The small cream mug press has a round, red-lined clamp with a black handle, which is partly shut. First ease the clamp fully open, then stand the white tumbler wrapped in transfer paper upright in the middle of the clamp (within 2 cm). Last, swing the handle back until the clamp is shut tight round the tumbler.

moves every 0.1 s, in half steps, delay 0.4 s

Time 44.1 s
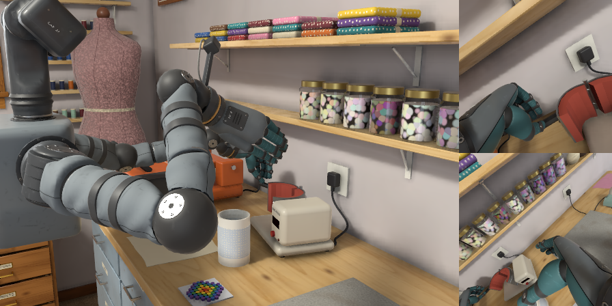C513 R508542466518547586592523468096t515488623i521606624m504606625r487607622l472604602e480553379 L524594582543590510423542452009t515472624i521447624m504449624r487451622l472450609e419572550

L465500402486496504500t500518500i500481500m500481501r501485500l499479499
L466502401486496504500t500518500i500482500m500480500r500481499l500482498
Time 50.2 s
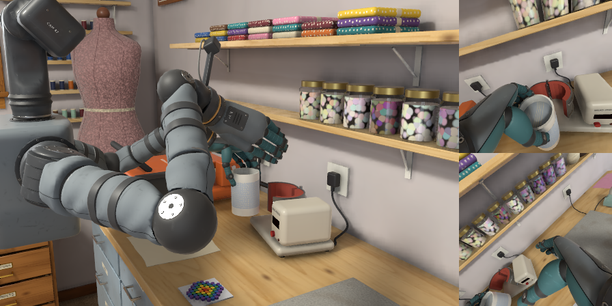C513 R508542467518547586592523468096t515488623i521606624m504606625r487607622l472604602e480553379 L506587550536591479422517440072t515494625i521406625m503408625r488411622l472409608e409580553

hold
hold
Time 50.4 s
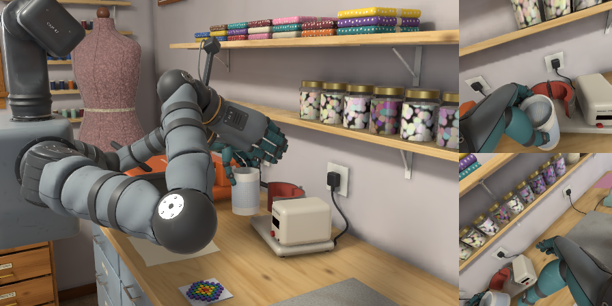C513 R508542466518547586592523468096t515488623i521606624m504606625r487607622l472604602e480553379 L506587551536591479422517440072t515494625i521406625m503408625r488411622l472409608e409580553

L497498498
L497498498500502500500
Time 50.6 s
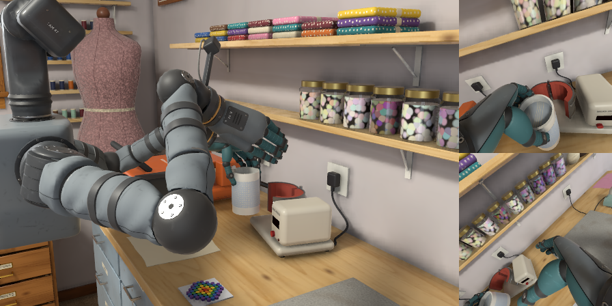C513 R508542466518547586592523468096t515488623i521606624m504606625r487607622l472604602e480553379 L506587551537591479422517440072t515494625i521406625m503408625r488411622l472409608e409580553

hold
hold
L521502503
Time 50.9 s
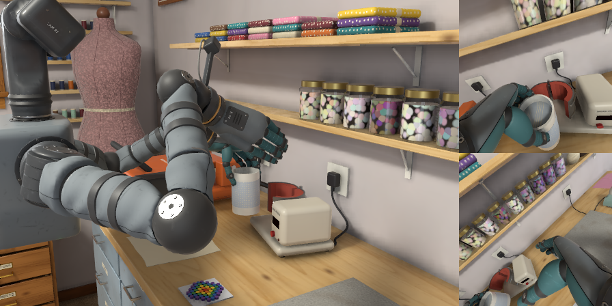C513 R508542466518547586592523468096t515488623i521606624m504606625r487607622l472604602e480553379 L506587551537591479422517440072t515494625i521406625m503408625r488411622l472409608e409580553

L548508505
L565514504
